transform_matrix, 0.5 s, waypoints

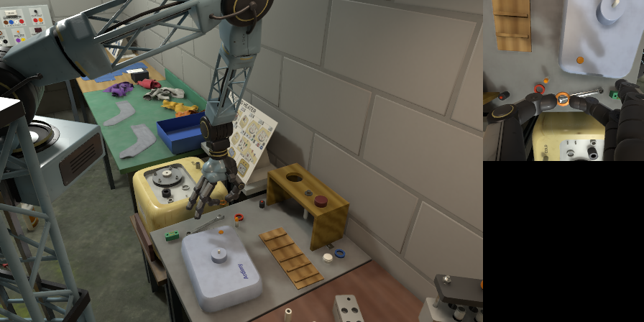R 476 -362 121, -8 -7 -99, -63 78 0, 19, tips 0 -23 158, 30 101 173, 0 19 160, -30 109 169. Camera -456 -644 878, 83 19 -52, 23 -97 0
matrix: -0.776 -0.625 -0.084 0.476 -0.621 0.781 -0.070 -0.362 0.109 -0.002 -0.994 0.121; gripper: 0.019; thumb: 0.000 -0.023 0.158; index: 0.030 0.101 0.173; middle: 0.000 0.019 0.160; ring: -0.030 0.109 0.169

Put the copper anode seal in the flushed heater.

matrix: -0.750 -0.661 -0.019 0.566 -0.661 0.750 -0.013 -0.183 0.023 0.002 -1.000 0.096; gripper: 0.004; thumb: 0.000 -0.020 0.157; index: 0.030 0.100 0.174; middle: 0.000 0.015 0.158; ring: -0.030 0.109 0.170
